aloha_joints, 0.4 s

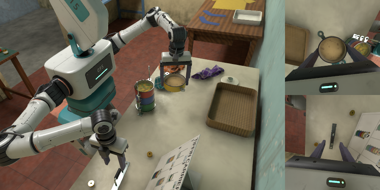R joints 116 66 -105 110 -77 95 -52, 413 -327 129, 0 0 -100, 100 10 0, 60. L joints 124 27 -107 82 120 -94 -12, 489 139 226, 0 0 -100, -90 -44 0, 111. Torso joints 275. Base. Camera 737 -621 855, -38 65 -66, 89 45 -6
[2.164, 0.463, -1.868, 1.427, 2.091, -1.639, -0.218, 0.87, 2.026, 1.155, -1.830, 1.920, -1.347, 1.655, -0.915, 0.47, 0.275, 0.000, 0.000, 0.000]

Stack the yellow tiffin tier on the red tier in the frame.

[2.208, 0.473, -1.795, 1.433, 2.118, -1.728, -0.439, 0.76, 2.025, 1.156, -1.831, 1.922, -1.348, 1.654, -0.914, 0.47, 0.275, 0.000, 0.000, 0.000]
